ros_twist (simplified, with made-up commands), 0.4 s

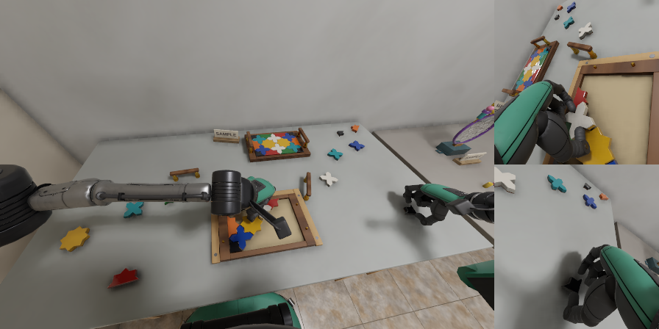R 300 -545 11, 1 0 -100, 98 -21 1, 19, tips 17 23 106, 17 71 107, 6 44 74, -10 40 66, -21 39 59. L 361 -95 26, 0 0 -100, -68 74 0, 17, tips 17 -24 107, 17 -67 109, 6 -45 63, -10 -42 56, -22 -42 51. Base. Head -9 39. Camera 147 -14 455, 67 -12 -74, -16 -99 2

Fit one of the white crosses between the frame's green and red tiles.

right_twist: {linear: {x: 0.001, y: 0.001, z: -0.019}, angular: {x: 0.00, y: 0.00, z: 0.00}}
right_gripper: {position: 0.012}
right_thumb: {thumb_x: 0.001, thumb_y: 0.013, thumb_z: -0.001}
right_index: {index_x: 0.003, index_y: -0.013, index_z: 0.000}
right_middle: {middle_x: 0.000, middle_y: 0.000, middle_z: 0.000}
right_ring: {ring_x: 0.000, ring_y: 0.000, ring_z: 0.000}
right_little: {little_x: 0.000, little_y: 0.000, little_z: 0.000}
left_twist: {linear: {x: 0.000, y: -0.002, z: -0.016}, angular: {x: 0.00, y: 0.00, z: 0.00}}
left_gripper: {position: 0.002}
left_thumb: {thumb_x: 0.000, thumb_y: 0.012, thumb_z: 0.005}
left_index: {index_x: -0.003, index_y: -0.015, index_z: 0.006}
left_middle: {middle_x: 0.000, middle_y: 0.000, middle_z: 0.000}
left_ring: {ring_x: 0.000, ring_y: 0.000, ring_z: 0.000}
left_little: {little_x: 0.000, little_y: 0.000, little_z: 0.000}
cmd_vel: {linear: {x: 0.000, y: 0.000}, angular: {z: 0.000}}
head: {pan: 0.00, tilt: 0.00}
